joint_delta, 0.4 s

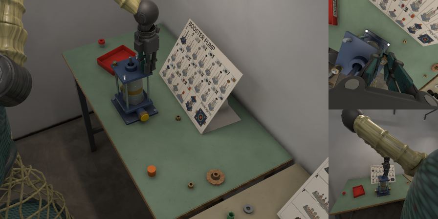R joints 124 -13 -62 127 71 -57 116, 467 -538 242, 0 1 -100, -58 -81 -1, 15. Torso joints 704. Base. Camera -584 -813 1112, 69 14 -71, 20 -98 0

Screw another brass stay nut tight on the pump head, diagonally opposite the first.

R473487477497521473718496 T501 B500500500
